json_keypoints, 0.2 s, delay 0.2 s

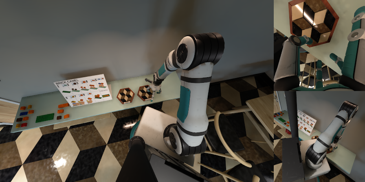R 419 211 103, 1 0 -100, 45 -89 0, 70, tips 0 -44 146, 112 -36 130, 25 34 144, -25 35 145, -112 -37 129. Base. Camera -2 213 937, 38 16 -91, 40 -92 0
{"arm": {"points": [418.0, 210.9, 223.1, 398.3, 251.0, 103.0, 439.1, 170.7, 103.3], "thumb": [0.0, -44.0, 146.1], "index": [112.2, -36.2, 129.8], "middle": [24.8, 34.0, 144.1], "ring": [-25.3, 34.7, 144.7], "little": [-112.5, -36.8, 129.5]}, "base": [0.0, 0.0, 0.000]}

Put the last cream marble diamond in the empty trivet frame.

{"arm": {"points": [385.6, 188.8, 276.6, 361.7, 235.9, 156.4, 409.9, 141.0, 156.7], "thumb": [0.0, -50.9, 146.2], "index": [112.5, -36.2, 129.5], "middle": [30.2, 41.7, 146.7], "ring": [-30.6, 41.8, 146.6], "little": [-112.6, -36.2, 129.8]}}
